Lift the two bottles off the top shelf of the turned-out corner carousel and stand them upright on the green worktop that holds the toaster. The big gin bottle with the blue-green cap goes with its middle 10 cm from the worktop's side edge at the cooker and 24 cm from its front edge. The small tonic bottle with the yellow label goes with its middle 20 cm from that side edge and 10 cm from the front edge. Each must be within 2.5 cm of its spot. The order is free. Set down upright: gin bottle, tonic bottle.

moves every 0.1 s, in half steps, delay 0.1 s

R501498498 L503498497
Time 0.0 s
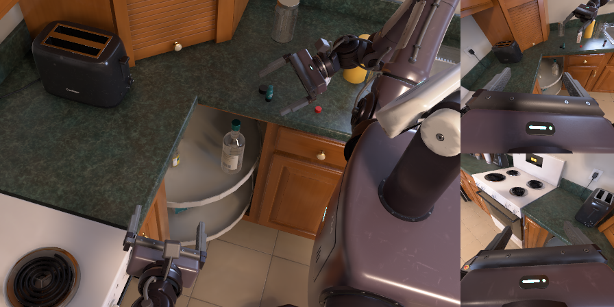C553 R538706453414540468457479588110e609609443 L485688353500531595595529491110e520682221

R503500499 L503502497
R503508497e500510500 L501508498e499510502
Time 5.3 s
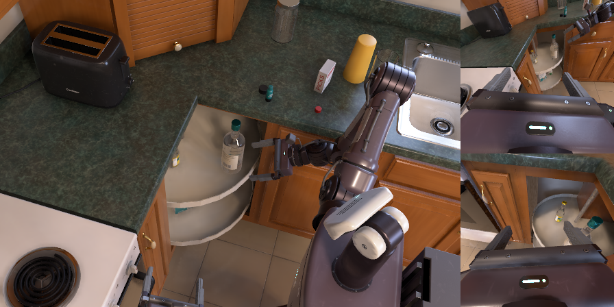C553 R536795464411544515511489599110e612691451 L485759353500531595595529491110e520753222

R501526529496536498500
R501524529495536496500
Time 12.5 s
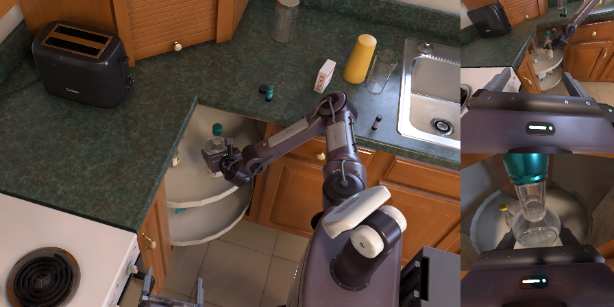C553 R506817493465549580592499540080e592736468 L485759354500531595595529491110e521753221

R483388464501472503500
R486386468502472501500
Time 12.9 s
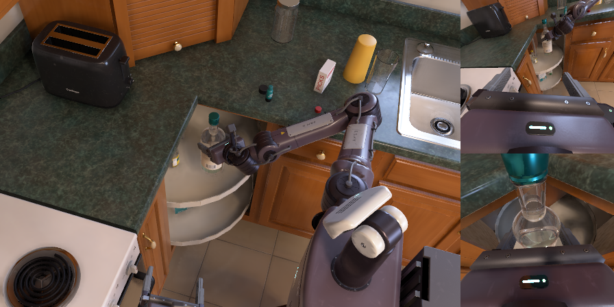C553 R502795485450549571582499558080e609732464 L485759354500531595595529491110e521753221

R487384464503474503500e540512483
R489384465503474503500e527510488
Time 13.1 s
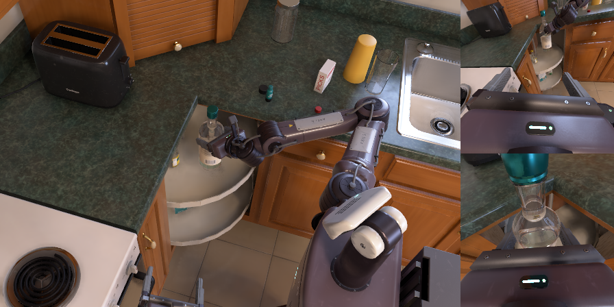C553 R501783482443549566575500566080e615733462 L485759353500531595595529491110e520753221

R487384464501474503500e509510495
R487384464502474501500
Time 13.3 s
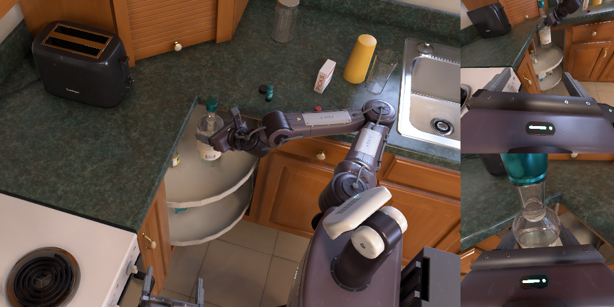C553 R499771478436548560568500573080e618734460 L485759354500531595595529491110e520753221

R489384465502474501500
R484386462501474503500
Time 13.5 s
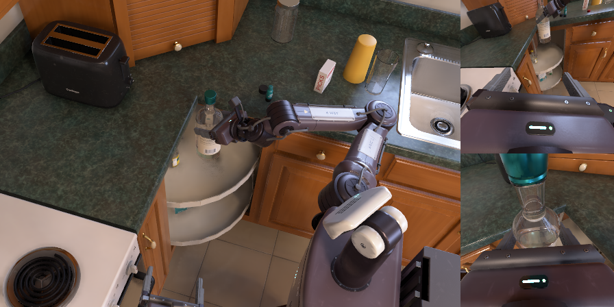C553 R498760474431549553560499580080e618735460 L485759354500531595595529491110e520753221

R474390458501474503500
R456398455501474503500
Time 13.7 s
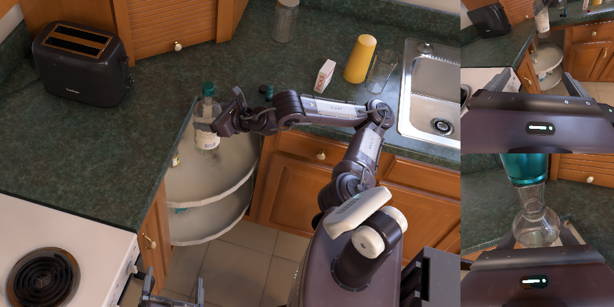C553 R496748471426549546552499585080e616735461 L485759354500531595595529491110e520753221

R440410452501476503500
R424430450501480503500
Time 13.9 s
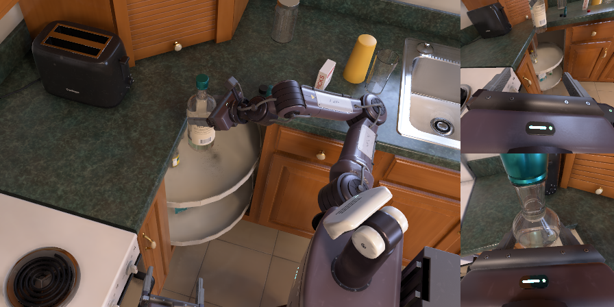C553 R490739466422549538544499590080e610732464 L485759354500531595595529491110e520753221

R413450449501484503500
R406470451501488503500
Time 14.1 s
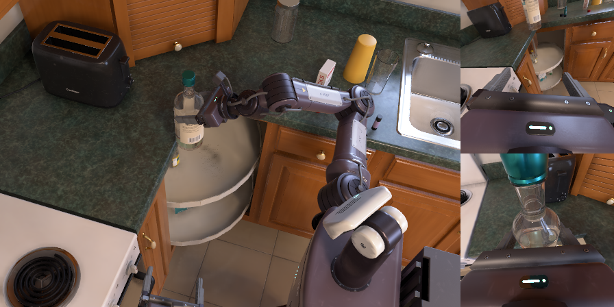C553 R478732460419549532536499593080e596726467 L485759354500531595595529491110e520753221

R404484454501492503500e410460502
R403494458499494502500
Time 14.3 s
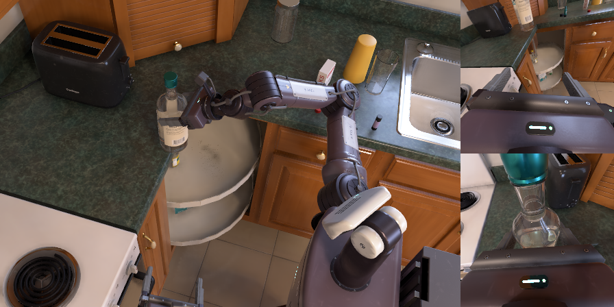C553 R470731456418549529533499594080e591724468 L485759354500531595595529491110e520753221

R402494460501494503500
R403498458502494501500
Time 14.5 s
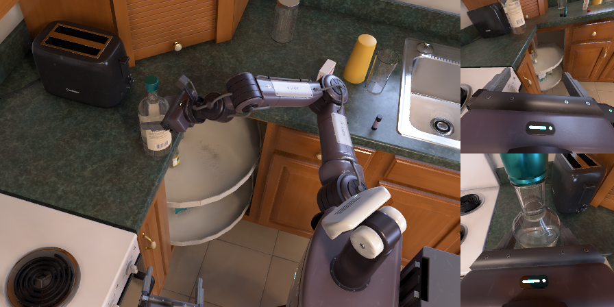C553 R458731452417548527531500595080e581720467 L485759354500531595595529491110e520753221

R403498458499496502500
R403498458499494502500
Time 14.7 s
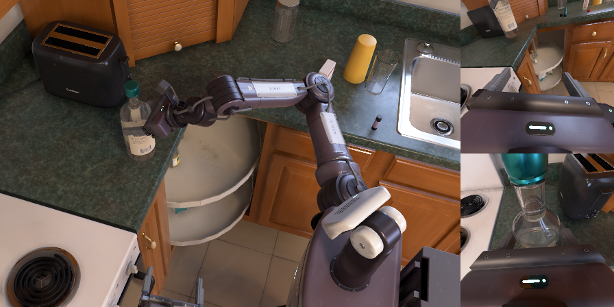C553 R447732447416549526529499596080e571717465 L485759354500531595595529491110e521753221

R402498460501494503500
R404496461501496503500e415484459
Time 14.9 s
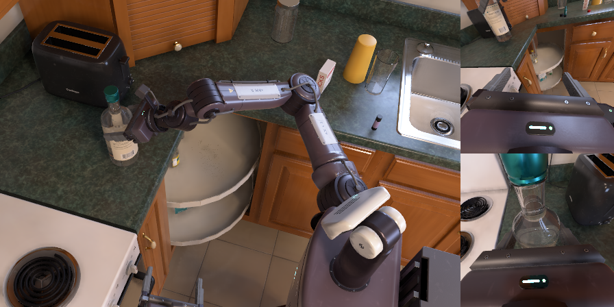C553 R436733443416549524527499596080e561716463 L485759353500531595595529491110e521753221

R404496461499496502500e414486452
R407496462499494502500e420490448
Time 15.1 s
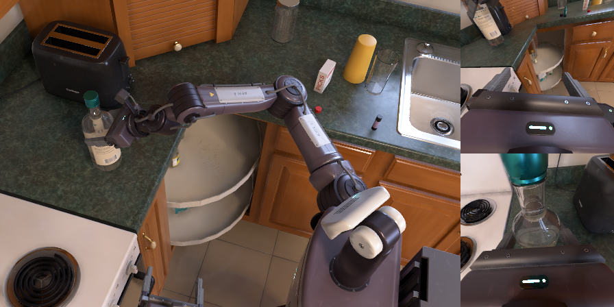C553 R421734438415549522525499597080e547714455 L485759353500531595595529491110e521753221

R415498465
R433504473501496503500
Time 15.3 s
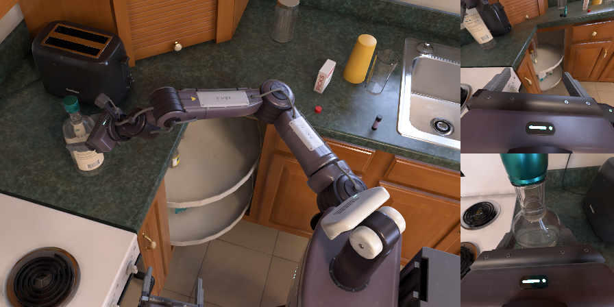C553 R411735434415549520523499597080e539713450 L485759353500531595595528491110e521753221

R454512480
R476520490
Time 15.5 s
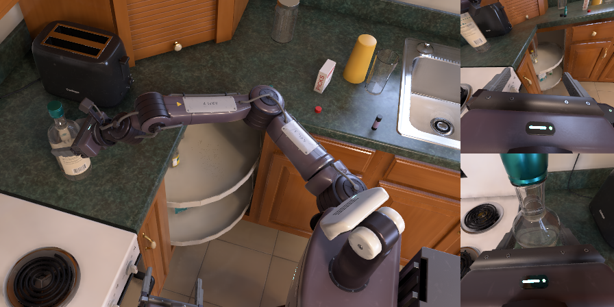C553 R405737431415549519521499598080e534714446 L485759353500531595595529491110e521753221

R491518496
R502508501
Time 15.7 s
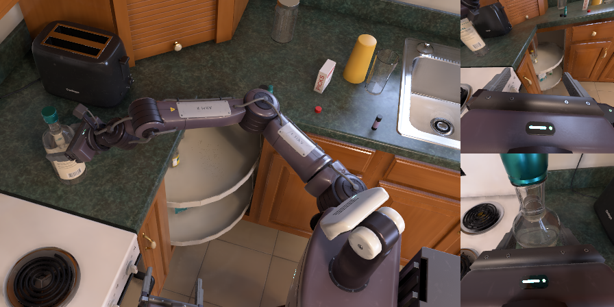C553 R403740431415548519521499598080e533715445 L485759353500531595595529491110e521753221

hold
hold
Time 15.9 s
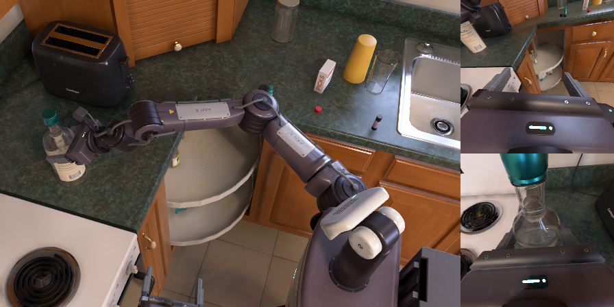C553 R403741431415548519522499598080e533715445 L485759353500531595595529491110e521753221

hold
R504492500
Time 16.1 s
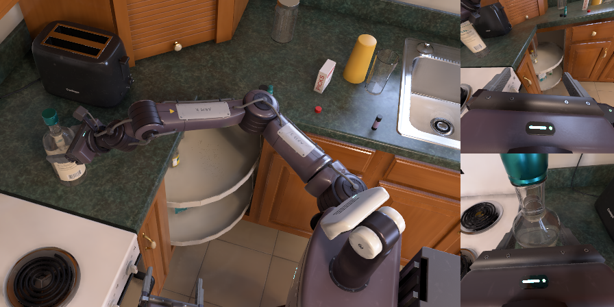C553 R403741431415548519522499598080e533715445 L485759353500531595595529491110e521753221

hold
R506492501
R506490501
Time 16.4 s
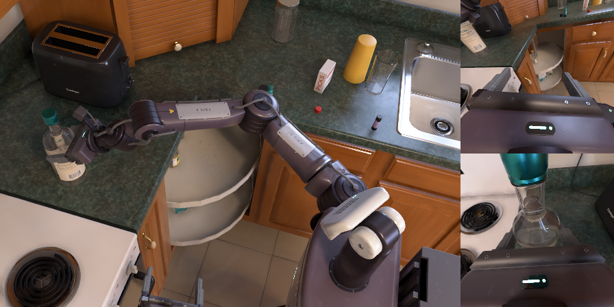C553 R403741431415548519522499598080e533715445 L485759353500531595595529491110e521753221

hold
hold
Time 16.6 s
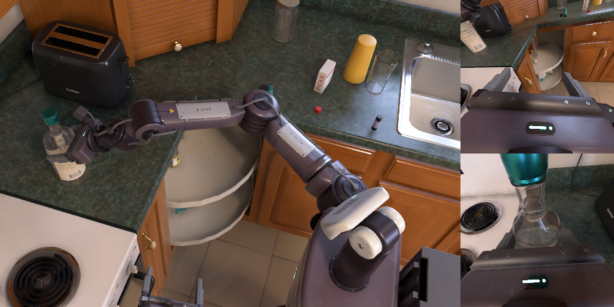C553 R403741431415548519522499598080e533715445 L485759353500531595595529491110e521753221

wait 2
R504496500
R504500500
